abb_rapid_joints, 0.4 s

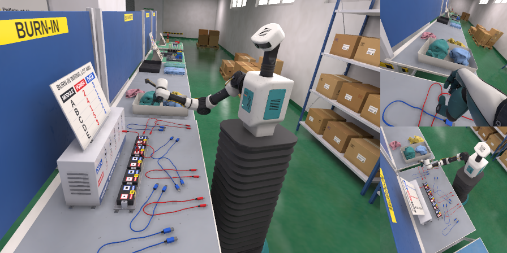R joints 23 39 89 -4 -105 108, 444 -591 1017, 33 -15 -93, -43 -90 -1, 10, tips 18 29 106, 18 65 108, 6 44 74, -10 40 66, -22 39 60. Torso joints 402. Base. Camera 712 934 1619, -31 -84 -44, -95 31 8
MoveAbsJ [22.9,39.3,89.0,-4.5,-105.3,107.8], vmax, fine, tool0;
g_MoveTo 10.3;
Set_thumb [17.5,29.0,106.1];
Set_index [17.8,64.9,107.8];
Set_middle [6.2,43.6,74.0];
Set_ring [-10.0,40.4,66.0];
Set_little [-21.6,39.4,59.7];
Set_torso [401.5];
Set_base [0.0,0.0,0.0];

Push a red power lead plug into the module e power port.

MoveAbsJ [20.1,42.3,87.3,8.5,-91.4,88.2], vmax, fine, tool0;
Set_thumb [17.6,28.8,106.2];
Set_index [17.8,65.0,107.8];
Set_middle [6.3,43.7,74.4];
Set_little [-21.4,39.5,59.8];
Set_base [0.0,0.2,0.0];
